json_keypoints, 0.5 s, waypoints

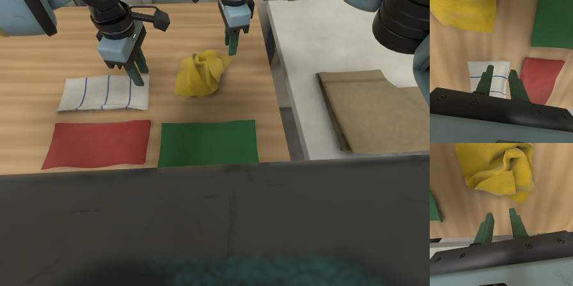R 630 -70 922, 1 -1 -100, 98 17 1, 30. L 524 161 935, 1 0 -100, -98 20 -1, 30. Base. Head -3 66. Camera 167 -3 1303, 41 -2 -91, -5 -100 0
{"right": {"points": [629.2, -68.2, 1041.9, 605.4, -73.9, 921.8, 654.9, -65.3, 922.0]}, "left": {"points": [523.1, 161.1, 1054.6, 499.6, 165.6, 934.4, 548.8, 155.8, 934.9]}, "base": [0.0, 0.0, 0.000], "head": [-0.050, 1.149]}

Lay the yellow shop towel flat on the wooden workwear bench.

{"right": {"points": [630.0, -20.2, 1022.8, 607.2, -30.6, 902.8, 654.1, -12.5, 902.8]}, "left": {"points": [489.5, 215.5, 1054.3, 467.2, 226.2, 934.2, 512.9, 205.2, 934.4]}}
